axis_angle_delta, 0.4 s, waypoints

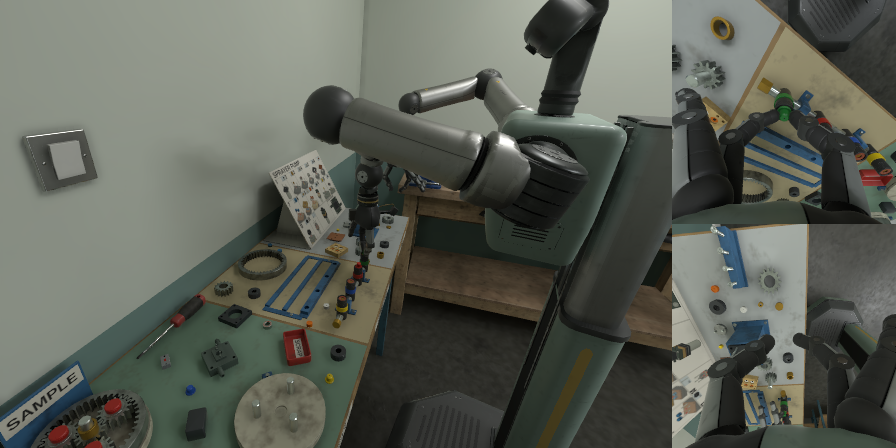R 471 -365 175, 0 0 -100, -98 -18 0, 20, tips 0 -20 145, 23 103 129, 0 18 147, -23 102 129. L 433 5 88, -2 0 -100, -64 77 1, 9, tips 0 15 145, 23 -95 136, 0 -12 146, -23 -95 135. Base. Camera 120 790 553, 43 -80 -42, -88 -48 3

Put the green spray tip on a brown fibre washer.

right position: 0.0 0.0 0.0; rotation: -1.00 0.06 -0.03 0.1; gripper: 2.1; thumb: 0.0 0.0 0.0; index: 0.0 0.0 0.0; middle: 0.0 0.1 0.0; ring: 0.0 0.0 0.0
left position: 0.1 0.1 -0.1; gripper: 0.6; thumb: 0.0 -0.2 -0.1; index: 0.0 -0.2 -0.2; middle: 0.0 0.2 0.0; ring: 0.0 0.0 0.0
base: 0.0 0.0 0.0
